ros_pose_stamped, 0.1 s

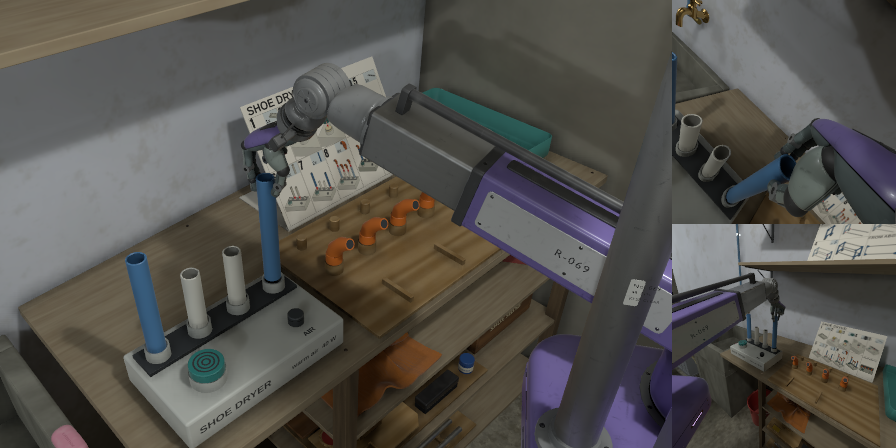R 303 674 307, 0 1 -100, 39 92 1, 24, tips 15 26 122, 24 65 122, 6 65 123, -8 29 64, -17 31 56. Base. Camera -578 339 918, 78 19 -60, 23 -97 0
pose: {position: {x: 0.3027, y: 0.6741, z: 0.3071}, orientation: {x: -0.199, y: -0.980, z: -0.003, w: 0.002}}
gripper: {position: 0.0237}
thumb: {thumb_x: 0.0153, thumb_y: 0.0264, thumb_z: 0.1215}
index: {index_x: 0.0242, index_y: 0.0651, index_z: 0.1225}
middle: {middle_x: 0.0062, middle_y: 0.0651, middle_z: 0.1227}
ring: {ring_x: -0.0076, ring_y: 0.0291, ring_z: 0.0640}
little: {little_x: -0.0166, little_y: 0.0308, little_z: 0.0562}
base: {forward: 0.0000, left: 0.0000, turn_left: 0.000}

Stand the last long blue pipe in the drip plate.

pose: {position: {x: 0.3032, y: 0.6745, z: 0.3011}, orientation: {x: -0.199, y: -0.980, z: -0.005, w: -0.002}}
gripper: {position: 0.0089}
thumb: {thumb_x: 0.0173, thumb_y: 0.0477, thumb_z: 0.1140}
index: {index_x: 0.0225, index_y: 0.0545, index_z: 0.1197}
middle: {middle_x: 0.0058, middle_y: 0.0533, middle_z: 0.1178}
ring: {ring_x: -0.0080, ring_y: 0.0289, ring_z: 0.0631}
little: {little_x: -0.0162, little_y: 0.0308, little_z: 0.0573}
